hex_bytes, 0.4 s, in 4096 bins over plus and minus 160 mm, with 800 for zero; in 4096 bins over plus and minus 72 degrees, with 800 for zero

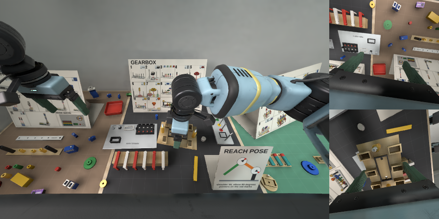R 53 390 216, 0 100 1, -17 1 -98, 99. L -327 283 243, 1 100 1, -100 0 10, 110. Base. Head 0 49. Camera 1309, 0 76 66, 100 0 0

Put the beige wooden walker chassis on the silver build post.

6E98BF89D8018076EC30E800800800800800800000800800800800800
